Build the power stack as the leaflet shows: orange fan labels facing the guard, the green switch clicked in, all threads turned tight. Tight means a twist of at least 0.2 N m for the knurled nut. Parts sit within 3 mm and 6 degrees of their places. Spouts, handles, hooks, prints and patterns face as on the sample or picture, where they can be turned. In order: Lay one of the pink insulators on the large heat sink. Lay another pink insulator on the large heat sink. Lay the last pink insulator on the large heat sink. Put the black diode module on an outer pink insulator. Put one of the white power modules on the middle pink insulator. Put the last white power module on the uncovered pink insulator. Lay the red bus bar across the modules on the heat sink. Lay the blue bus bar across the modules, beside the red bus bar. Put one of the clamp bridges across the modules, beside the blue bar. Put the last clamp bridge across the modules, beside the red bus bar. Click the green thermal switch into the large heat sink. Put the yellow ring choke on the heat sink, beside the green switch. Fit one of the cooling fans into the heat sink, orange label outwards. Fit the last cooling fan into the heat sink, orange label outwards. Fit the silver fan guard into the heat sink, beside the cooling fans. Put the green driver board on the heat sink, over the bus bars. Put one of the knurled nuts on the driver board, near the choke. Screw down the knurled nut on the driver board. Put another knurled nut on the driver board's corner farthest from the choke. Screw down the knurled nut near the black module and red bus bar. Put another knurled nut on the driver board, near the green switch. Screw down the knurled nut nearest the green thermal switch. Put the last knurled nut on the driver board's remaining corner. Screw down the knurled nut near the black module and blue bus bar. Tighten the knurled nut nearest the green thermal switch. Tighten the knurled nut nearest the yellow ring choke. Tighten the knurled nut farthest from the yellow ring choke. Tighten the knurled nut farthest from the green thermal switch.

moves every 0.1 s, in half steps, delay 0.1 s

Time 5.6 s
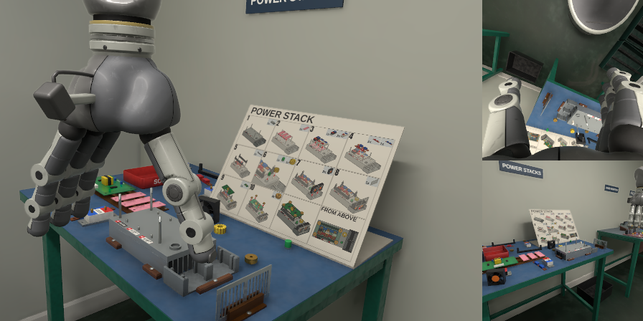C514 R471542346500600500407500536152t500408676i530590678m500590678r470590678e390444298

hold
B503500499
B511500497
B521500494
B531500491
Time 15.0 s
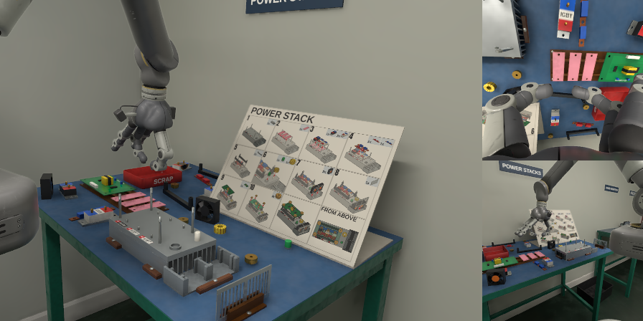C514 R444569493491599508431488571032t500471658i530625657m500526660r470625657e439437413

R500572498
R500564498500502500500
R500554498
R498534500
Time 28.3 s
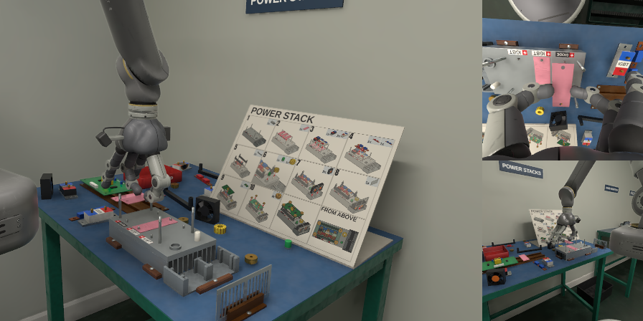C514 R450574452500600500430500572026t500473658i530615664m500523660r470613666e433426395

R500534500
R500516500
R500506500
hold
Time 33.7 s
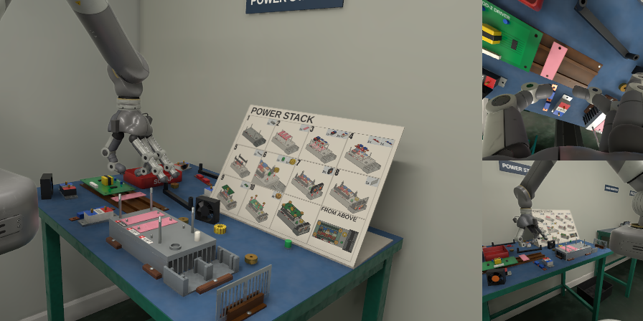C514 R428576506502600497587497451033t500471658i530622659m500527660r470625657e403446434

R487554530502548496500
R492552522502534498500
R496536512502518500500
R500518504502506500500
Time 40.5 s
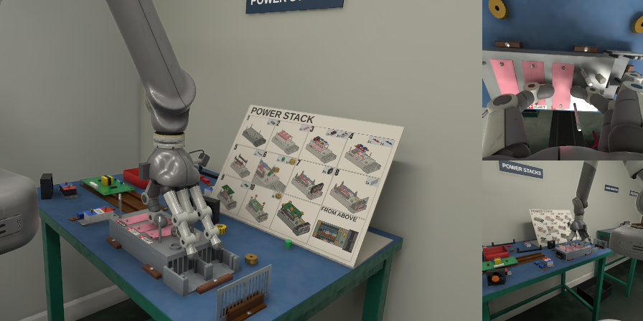C514 R468583434501600501570500429026t500473658i530615665m500523660r470616664e425429407

R500500500t500499500i500501500m500501500
Rt500497500i500499501m500502500
Ri500499501m500503500
Rt500497500
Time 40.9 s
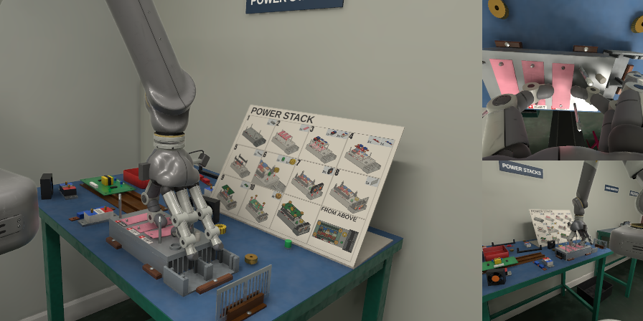C514 R468583434501600501570500429030t500472658i530616665m500525660r470616664e425429407

Ri500504497m500502500r500504497
Rt500499500i500507494r500506495
Rr500507495
Rr500505496
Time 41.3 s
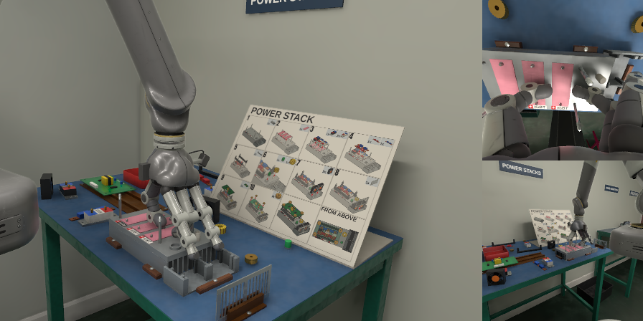C514 R468583434501600501570500429033t500470658i530619662m500527660r470621660e425429407

Ri500505496r500503497
hold
Ri500505496
R500498500i500503497r500501499
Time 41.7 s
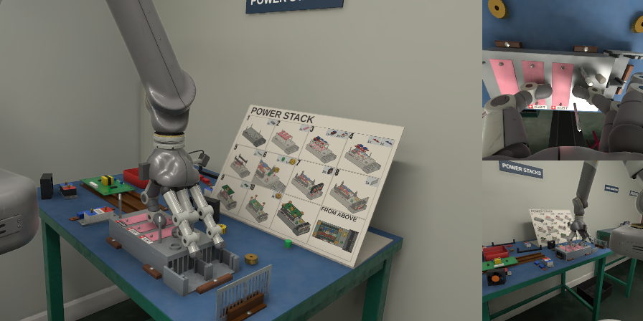C514 R468583434501600501570500429033t500470658i530623659m500527660r470624657e425429407

R500492500
R500482500i500502498
R500458500
R500436500i500504496
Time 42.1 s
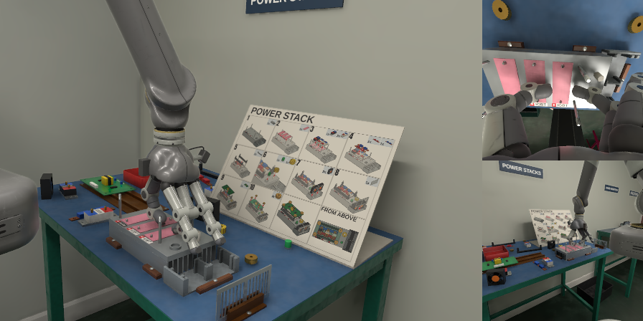C514 R468578434501600501570500429033t500470658i530622659m500527660r470624657e422426403

R500426500
R500430500
R500452500
R500476500i500503497
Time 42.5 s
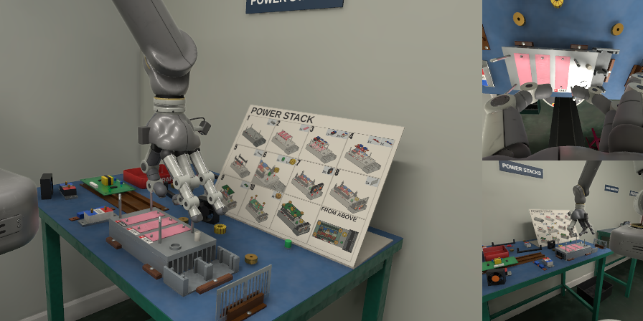C514 R468563434501600501570500429033t500470658i530622659m500527660r470624657e416421392

R500492500
Ri500503497
Ri500505496
hold
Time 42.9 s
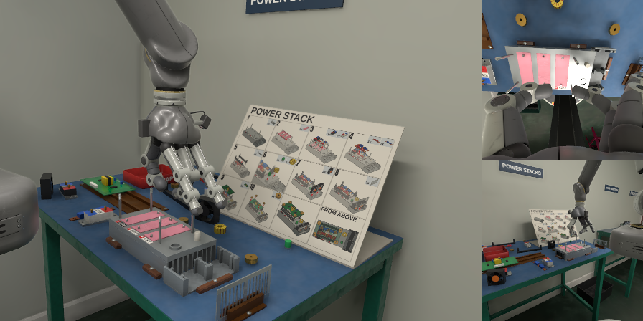C514 R467562434501600501570500429033t500470658i530622660m500527660r470624657e415421391

Rm500501500
Rt500493508m500508507
Rt500477518m500527517
Rt500456520i500499501m500549518
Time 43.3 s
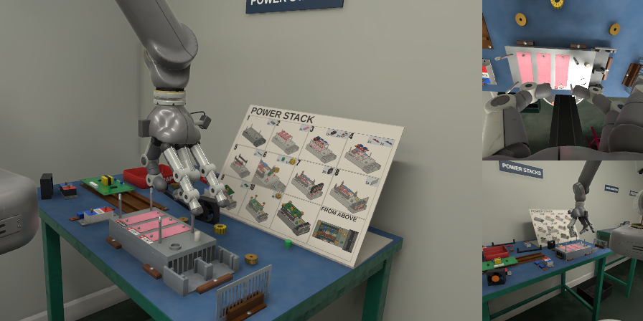C514 R468562434501600501570500429050t500463666i530626656m500537669r470624657e415421391

Rt500447511m500553510
Rt500463503m500536501
Rt500477497m500517498
Rt500490497
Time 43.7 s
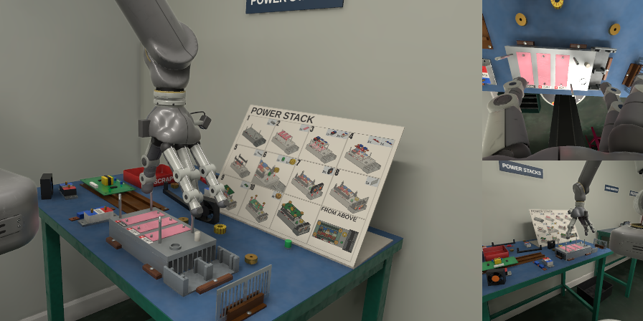C514 R468562434501600501570500429152t500413678i530625657m500589679r470624657e415421391

hold
R500498502t500501499m500496500
R496492504500498500500t500510500m500488500
R490488508500492500500t500511500
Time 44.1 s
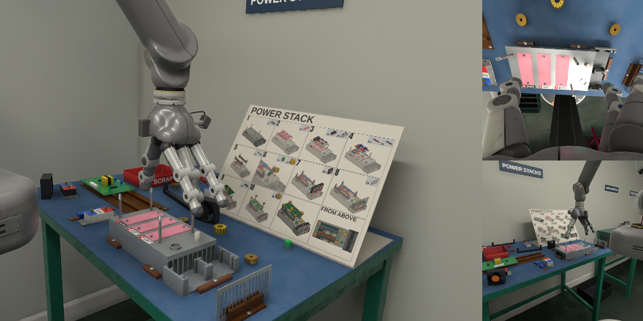C514 R467562435501600501571500429149t500412677i530625657m500585679r470624657e415420390

R476490522500476500500t500510499m500490499
R461496539500462500500t500508499m500490499
R447500553498448500500t500507499m500489499
R435500561498436500500t500506500m500488500
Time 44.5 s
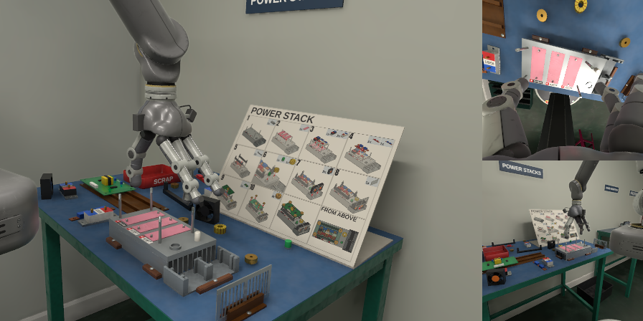C514 R459560443501600500588499452123t500424676i530625657m500570678r470624657e413420391

R431500565500432500500t500507500m500487500
R429500567500432500500t500507500m500487501
R429500569500432502500t500508499m500488500
R429500567500432502500t500508500m500488500
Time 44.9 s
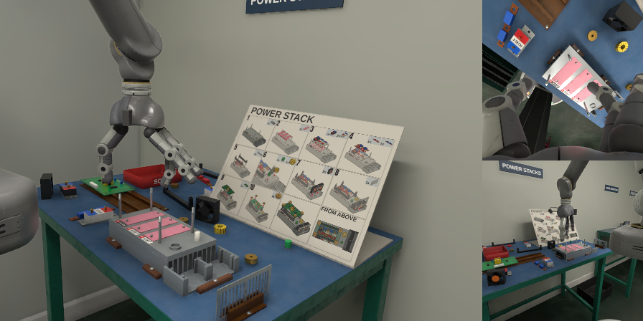C514 R443560458501600500600499504100t500432676i530625657m500556678r470624657e410422396

R431500567500432500500t500509500m500490500
R431500567502432500500t500509500m500495500
R431500567500432502500t500510500m500496500
R431498567500434502500t500510500
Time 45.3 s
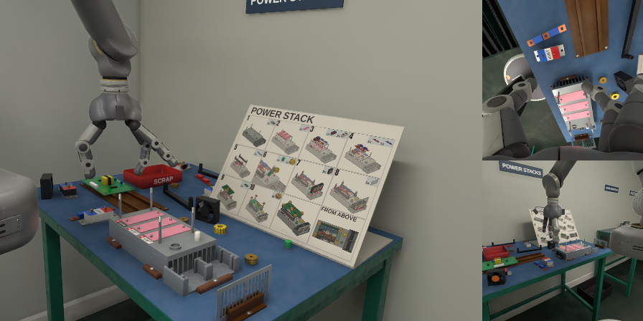C514 R427560473501600500584499555082t500441676i530625657m500547678r470624657e408424403

R429500567500434502500t500510500
R429500567502432502500t500499500
R431500567502432500500t500500499i500497503m500496500r500498502
R431500567500432500500t500503500i500499500m500499500r500501500
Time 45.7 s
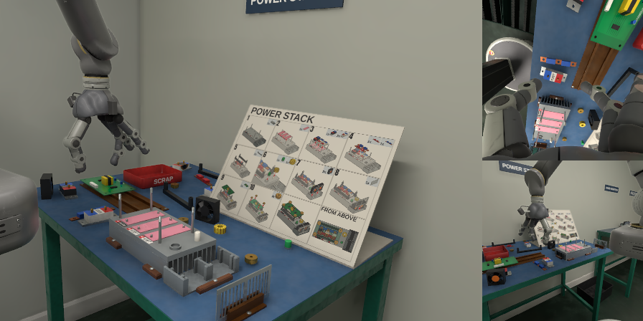C514 R411560488501600500544499590075t500446676i530625657m500545678r470624657e406428412

R429502567500432500500
R431504567500432502500t500505500i500501499m500502500
R431514567500432502500t500501500i500503497m500498500r500499501
R433530567502432502500t500503500i500503497m500501500r500499500
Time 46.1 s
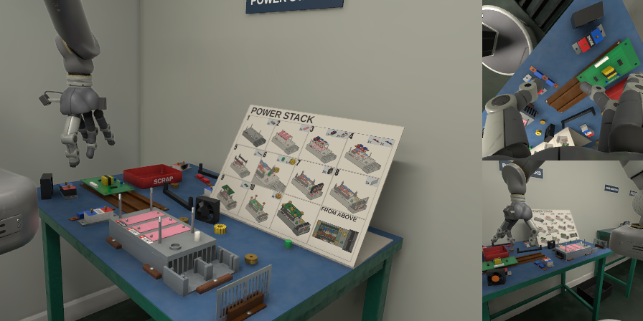C514 R395562503500600499491501600070t500451676i530621660m500544678r470625657e405436423

R433552565502436500500i500505496
R439564559502442500500
R453564545502454502500i500505496
R469554529502468502500i500504496r500501500
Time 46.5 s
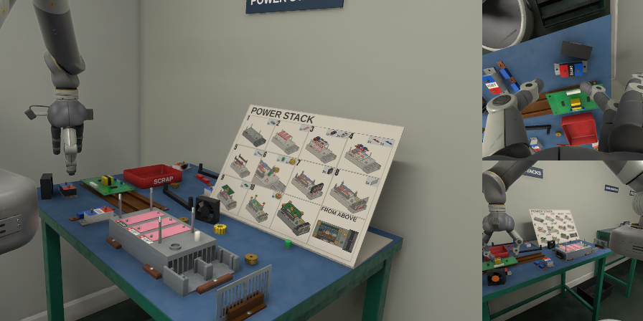C514 R382575516500600499449501586069t500452676i530623659m500545678r470624657e402449438

R486536514502484500500i500502498
R494518504
R500506500502500500500
hold
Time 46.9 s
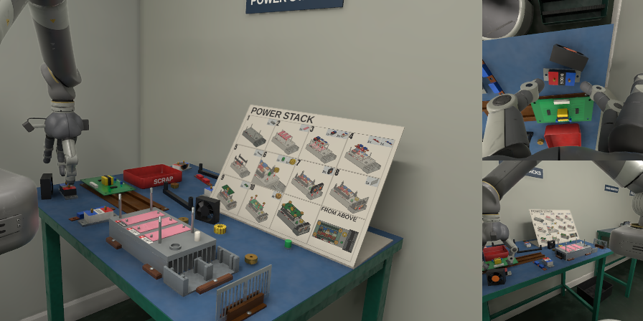C514 R379580518500600500442500582069t500453676i530625656m500545678r470625657e401453441

hold
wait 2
R502502500
R502508500
R502518500
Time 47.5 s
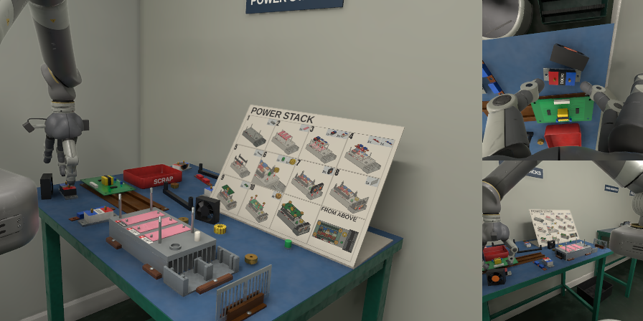C514 R380580518500600500443500582069t500453676i530625656m500545678r470625657e401454441

R500526500
R500530500
R500530500
R500522500
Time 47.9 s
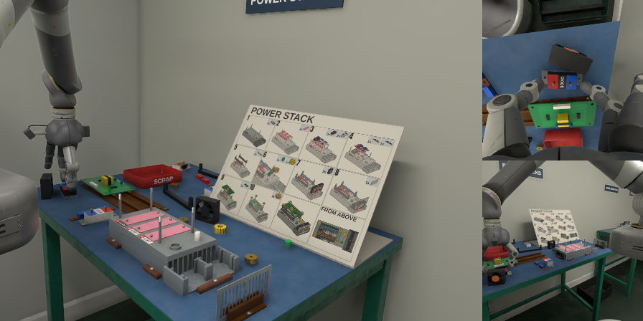C514 R380586518500600500443500582069t500453676i530625656m500545678r470625657e401457443

R500510500
hold
hold
Rt500504500m500496500
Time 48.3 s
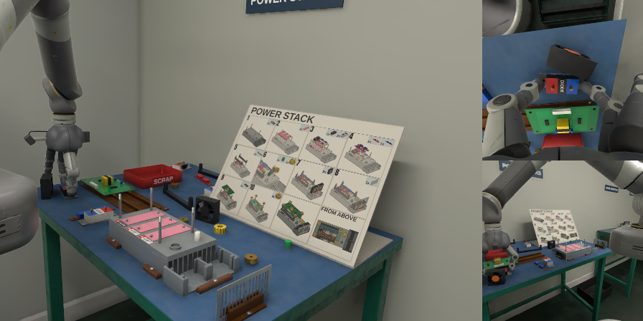C514 R380589518500600500443500582068t500453676i530625656m500545678r470625657e401458444

Rt500507500m500494500
Rt500504499i500498502m500493499r500499501
Rt500503500i500499500m500497500r500499500
R500500500t500500499m500495500
Rt500505499i500499500m500494499
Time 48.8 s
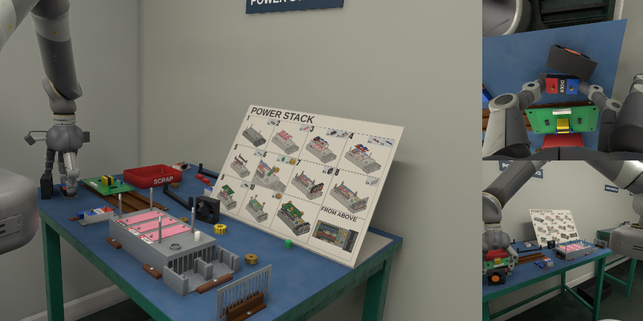C514 R380589518500600500443500582059t500457676i530623658m500539678r470623659e401458444

Rt500511498i500496503m500486497r500499501
Rt500516497i500495504m500478494r500497503
Ri500493505r500494505
Rt500516497i500492506m500477494r500493505
